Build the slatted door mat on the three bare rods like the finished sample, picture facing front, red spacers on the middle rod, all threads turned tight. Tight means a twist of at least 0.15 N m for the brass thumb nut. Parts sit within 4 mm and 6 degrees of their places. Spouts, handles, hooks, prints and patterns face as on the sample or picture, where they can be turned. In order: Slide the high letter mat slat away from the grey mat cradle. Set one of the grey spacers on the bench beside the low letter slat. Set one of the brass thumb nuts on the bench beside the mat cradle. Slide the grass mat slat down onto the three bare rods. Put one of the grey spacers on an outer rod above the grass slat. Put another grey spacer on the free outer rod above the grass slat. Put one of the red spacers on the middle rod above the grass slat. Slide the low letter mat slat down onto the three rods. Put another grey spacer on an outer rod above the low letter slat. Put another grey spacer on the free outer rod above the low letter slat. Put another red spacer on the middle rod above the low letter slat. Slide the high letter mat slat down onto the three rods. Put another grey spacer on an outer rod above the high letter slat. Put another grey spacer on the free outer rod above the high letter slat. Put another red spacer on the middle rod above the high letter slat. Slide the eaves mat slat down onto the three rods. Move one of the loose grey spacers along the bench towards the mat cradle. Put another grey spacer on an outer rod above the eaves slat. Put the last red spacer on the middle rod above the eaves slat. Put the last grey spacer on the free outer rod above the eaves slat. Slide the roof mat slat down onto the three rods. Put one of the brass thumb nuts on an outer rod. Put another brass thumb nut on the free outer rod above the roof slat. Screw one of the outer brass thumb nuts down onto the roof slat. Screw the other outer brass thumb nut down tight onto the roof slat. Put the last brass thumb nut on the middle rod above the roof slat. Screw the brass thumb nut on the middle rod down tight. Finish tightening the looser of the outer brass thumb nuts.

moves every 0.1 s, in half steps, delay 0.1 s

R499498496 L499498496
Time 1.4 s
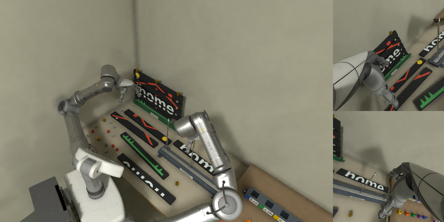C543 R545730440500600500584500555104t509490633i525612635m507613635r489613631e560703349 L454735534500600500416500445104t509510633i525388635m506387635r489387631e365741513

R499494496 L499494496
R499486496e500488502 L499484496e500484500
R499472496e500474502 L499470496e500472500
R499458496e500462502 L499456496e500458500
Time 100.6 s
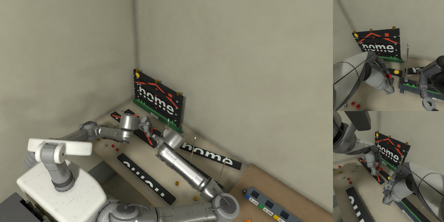C543 R507747454461591512529500596005t517536622i518566624m507548570r489546562e564724349 L496750477540592497490500400004t517463622i519434623m507452570r489454562e406752485

R596476455500528500500t500503499m500500503r500499502 L595458460500498498500e585412497
R596478455500530500500t500503499 L597458459500498498500e578394499
R598480453500530498500 L597458459500496498500e574380493
R598480453500530498500t499503499r500500501 L595458460e572378483
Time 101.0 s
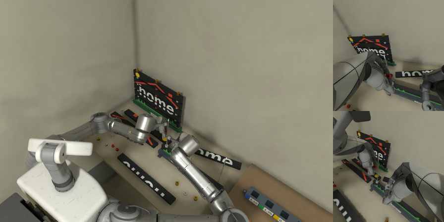C543 R525743446463591519546500589005t517536622i518567624m507548573r489545564e565717331 L514743470540592498492501400004t517463622i519434623m507452570r489454562e423731484

R596478455500530500500t499503499 L593458460498498498500e571380471
R596478455500530500500t499503499 L590460463498498498500e565386462
R596478455498530498500t499503499 L583462467498498498500e561416453
R596476455500530498500t499503499 L562470476e549450456
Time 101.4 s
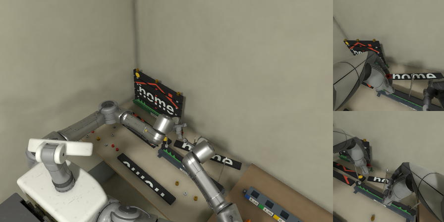C543 R547739437468591526564500577005t517536622i518567624m507548573r489545565e563709316 L534735462539592499495501400004t517463622i519434623m507452570r489454562e437708476

R595478456500530498500t499503499 L539482483e530470471
R595476456500530498500t499503499 L517488492499500496500e513482487
R595478458500530498500t499503499
R589482459500528500500t499503499 Lt499497499i500503499
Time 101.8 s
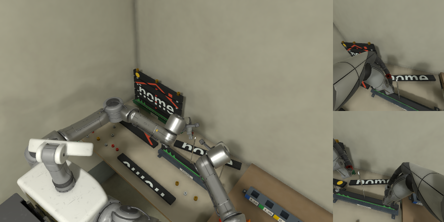C543 R568735428475591532579500561005t517536622i518567624m507548573r489545565e560702306 L542731459540592498496500400004t517463622i519434623m507452570r489454562e441704472

R582482463500524500500t499503499 Lt499497499m500500502r500500502
R563486469500520498500t499503499 Lt499497499r500501502
R540488478500514498500t499503499 Lt500497499m500500503r500501502
R516492490t499503499 Lt500497499
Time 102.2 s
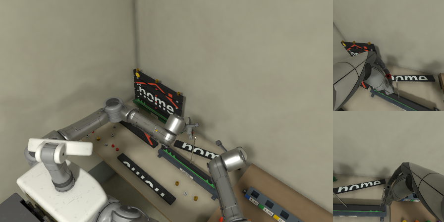C543 R585732421481591536588500547005t517536622i518567624m507548573r489545565e558699302 L542732459541591498495500400004t517464622i518434624m507452572r489455564e441704472

Rt499503499
Rt499503499
Rt499503499
Rt499503499
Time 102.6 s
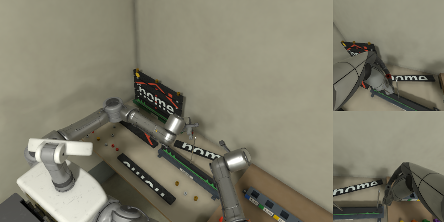C543 R586732421481591536589500546005t517536622i518567624m507548573r489545565e558698302 L542732459541591498495500400004t517464622i518434624m507452573r489455564e441704472

Rt499503499
Rt499503499
Rt499503499
Rt499503499
Rt499503499
R494496501t499503499 L496498501t499497499r500500501
R492496502t499503499 L494498501t499497499
Rt499503499 Lt499497499
Rt499503499 Lt499497499
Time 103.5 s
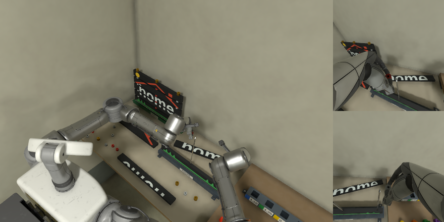C543 R585732421481591536589500546005t517536622i518567624m507548573r489545565e558699302 L541732459541591498495500400004t517464622i518434624m507452573r489455565e441704473

Rt499503499 Lt499497499
Rt499503499 Lt499497499
R496498501t499503499 Lt499497499
R491500506t499503499 Lt499497499
R489502513t499503499 Lt499497499
R484502518t499503499 Lt499497499
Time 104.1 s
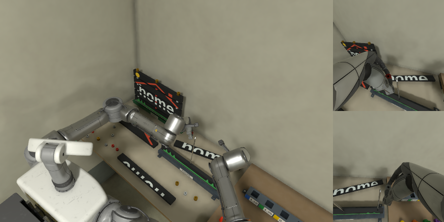C543 R584732422481591536589500546005t517536622i518567624m507548573r489545565e559700303 L541732459541591498495500400004t517464622i518434624m507452573r489455565e441704473

R482504519t499503499 Lt499497499
R485506516t499503499i501496498 Lt499497499
R490506510t499503499 Lt499497499
R493506504t499503500 Lt499497499
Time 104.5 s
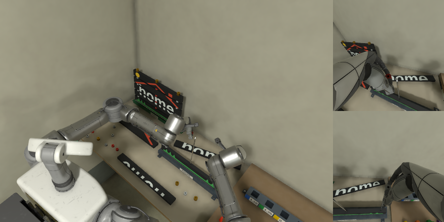C543 R582733426481591536589500546005t517536622i518566623m507548573r489545565e560702307 L541732459541591498495500400004t517464622i518434624m507452573r489455565e441704473

R494508501t499503499 Lt499497499
R496508501t499503499i500497499 Lt499497499
R498508500t499504499 Lt499497499
R498506498t499504499 Lt499497499
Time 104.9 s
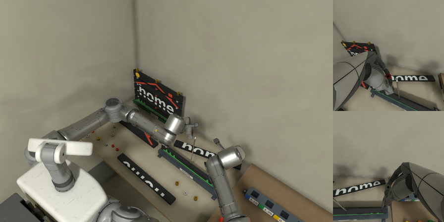C543 R582735426481591536589500546005t517536622i518566623m507548573r489545565e560703307 L541732459541591498495500400005t517464622i518434624m507452573r489455565e441704473

Rt499504499 Lt499497499
Rt499503499 Lt499497499
Rt499503499 Lt499497499
Rt499503499 Lt499497499
Rt499504499 Lt499497499
Rt499504499 L498498498t499497499
